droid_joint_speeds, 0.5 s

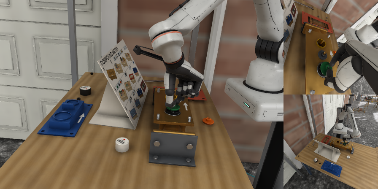R joints -27 33 92 -43 108 129, 500 166 129, -1 5 -100, -71 -71 -3, 3, tips 24 48 155, 26 82 157, 9 64 89, -14 61 80, -31 60 72. Torso joints 575. Base. Camera 742 941 516, -13 -91 -40, -99 12 6

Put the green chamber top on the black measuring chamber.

[0.00, 0.03, 0.01, 0.03, -0.05, 0.03, 1.00, 0.000, 0.000, 0.000, 0.000, 0.000, 0.000, 0.000, 0.000, 0.000, 0.000, 0.000, 0.000, 0.000, 0.000, 0.000, 0.000, 0.000, 0.000, 0.000]
